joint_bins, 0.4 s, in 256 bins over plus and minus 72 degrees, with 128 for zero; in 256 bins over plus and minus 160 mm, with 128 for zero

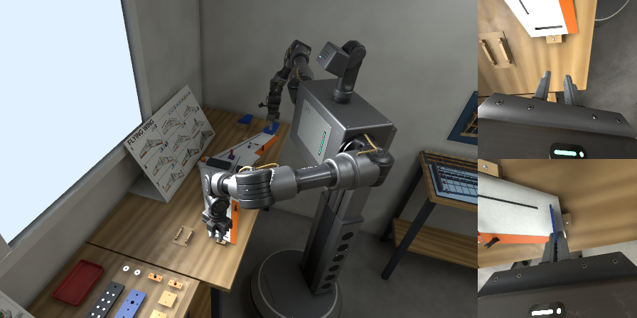R joints 67 115 -135 99 -23 1 -76, 6 -679 72, 0 0 -100, -55 -84 0, 3. L joints 94 7 -126 90 -54 3 -148, 516 103 122, 0 0 -100, -63 78 0, 26. Torso joints 911. Base. Camera 672 842 1116, -23 -75 -62, -96 26 4

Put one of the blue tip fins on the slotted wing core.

129 127 127 127 128 129 129 0 128 128 128 128 128 128 128 61 128 128 128 128
